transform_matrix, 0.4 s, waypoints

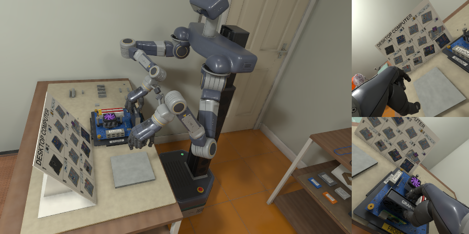R 390 24 118, 0 0 -100, 100 0 0, 18, tips 16 31 124, 26 63 126, 6 63 124, -10 43 56, -22 42 51. L 434 349 180, 0 0 -100, -100 0 0, 40, tips 15 -9 124, 15 -84 126, 6 -44 74, -10 -40 66, -21 -39 60. Base. Camera 601 965 797, -35 -73 -58, -93 34 14
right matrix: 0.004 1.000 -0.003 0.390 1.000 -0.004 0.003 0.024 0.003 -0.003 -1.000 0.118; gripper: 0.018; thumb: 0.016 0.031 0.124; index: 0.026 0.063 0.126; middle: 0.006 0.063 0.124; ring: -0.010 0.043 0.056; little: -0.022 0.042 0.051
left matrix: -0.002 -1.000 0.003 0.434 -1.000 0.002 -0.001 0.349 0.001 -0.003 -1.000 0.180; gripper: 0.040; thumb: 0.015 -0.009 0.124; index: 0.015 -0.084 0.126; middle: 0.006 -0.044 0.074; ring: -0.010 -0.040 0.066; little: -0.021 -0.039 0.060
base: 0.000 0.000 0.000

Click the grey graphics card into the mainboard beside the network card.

right matrix: -0.001 1.000 -0.009 0.390 1.000 0.001 -0.016 0.024 -0.016 -0.009 -1.000 0.122; gripper: 0.003; thumb: 0.023 0.081 0.093; index: 0.019 0.034 0.112; middle: 0.005 0.040 0.111; little: -0.021 0.041 0.051
left matrix: -0.017 -1.000 0.002 0.435 -1.000 0.017 0.000 0.349 0.000 -0.002 -1.000 0.180; thumb: 0.015 -0.010 0.124; index: 0.015 -0.084 0.125; little: -0.021 -0.039 0.058
base: 0.000 0.000 0.001
